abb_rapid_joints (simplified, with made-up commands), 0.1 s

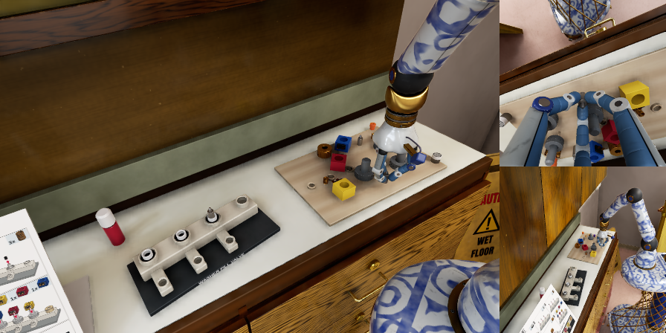R joints 30 21 -17 124 10 36 -69, 323 -262 60, 1 0 -100, 97 25 0, 9, tips 0 -12 146, 10 6 147, -11 6 146. Torso joints 586. Base. Camera 198 358 562, 53 -58 -62, -78 -61 -9
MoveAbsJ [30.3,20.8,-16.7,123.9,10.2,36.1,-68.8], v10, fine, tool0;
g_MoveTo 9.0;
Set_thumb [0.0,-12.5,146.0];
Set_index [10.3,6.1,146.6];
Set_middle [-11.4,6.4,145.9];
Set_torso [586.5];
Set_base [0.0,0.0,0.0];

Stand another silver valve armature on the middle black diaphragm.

MoveAbsJ [27.0,16.0,-17.8,122.4,7.3,42.2,-64.1], v300, fine, tool0;
g_MoveTo 0.0;
Set_thumb [0.0,-5.2,142.9];
Set_index [0.3,0.1,141.7];
Set_middle [-2.4,1.4,141.8];
Set_base [-0.1,0.1,0.0];
